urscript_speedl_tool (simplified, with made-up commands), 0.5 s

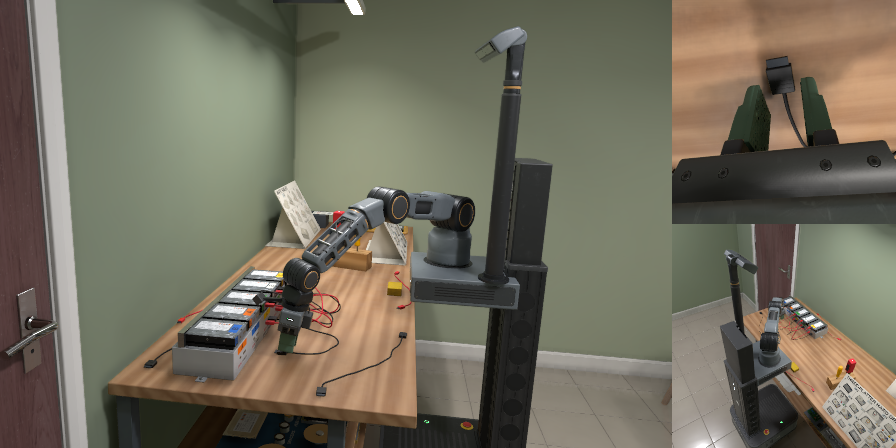R -105 569 1227, -17 99 2, 11 0 99, 31. Base. Camera 598, 1 20 98, 100 -3 0

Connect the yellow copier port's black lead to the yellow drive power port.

speedl(in_tool([-0.003, -0.001, 0.027, 0.00, 0.00, 0.00]), a=5)
rq_move(255)
set_base([0.000, 0.000, 0.000])
